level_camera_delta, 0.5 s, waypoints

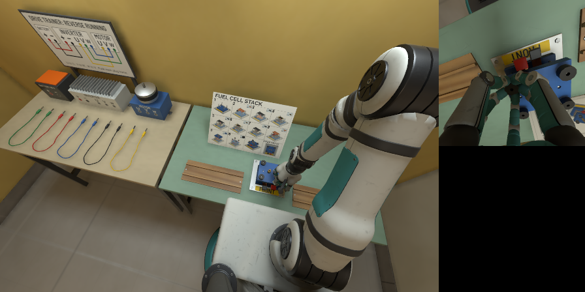R 299 821 294, 0 100 0, -5 0 100, 19, tips 0 -17 145, 14 -11 145, 14 10 145, -4 17 144, -17 -1 145. Base. Camera 909, 0 86 51, 100 0 0

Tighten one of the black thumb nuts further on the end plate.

R499501499500544501485t501521487i480526481m474486481r500468481l532492480 B500500500
